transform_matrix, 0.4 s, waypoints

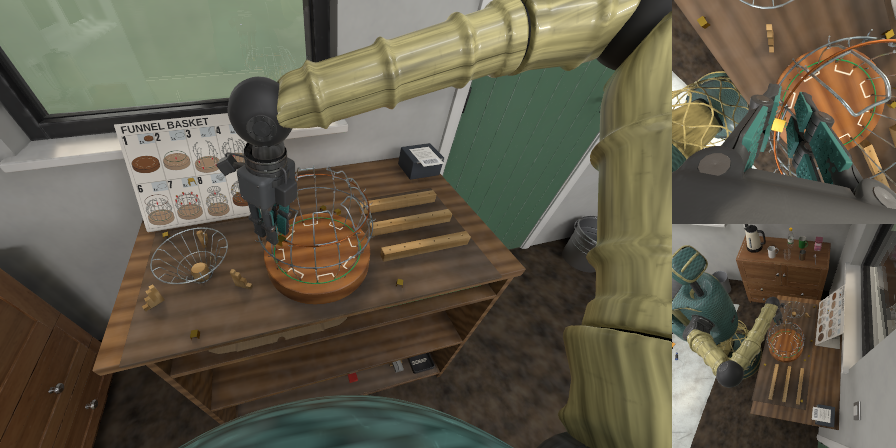R 536 47 1069, 8 10 -99, 74 -67 -1, 19. Base. Head -9 44. Camera 132 -14 1459, 71 -11 -70, -16 -99 0
matrix: 0.664 0.744 0.076 0.536 0.737 -0.668 0.102 0.047 0.127 -0.012 -0.992 1.069; gripper: 0.019
base: 0.000 0.000 0.000
head: -0.159 0.774

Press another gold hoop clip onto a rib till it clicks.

matrix: 0.689 0.720 0.080 0.519 0.713 -0.694 0.100 0.068 0.128 -0.012 -0.992 1.102; gripper: 0.022
